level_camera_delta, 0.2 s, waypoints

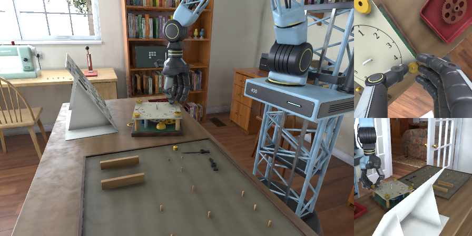R -5 296 957, 0 100 0, 55 0 84, 20, tips 0 -22 175, 30 16 177, 0 22 179, -30 17 177. Base. Camera 396, 1 38 93, 100 -2 0

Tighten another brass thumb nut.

R499501501500548500485t500503499i500500500m500496499r500500500 B500500500
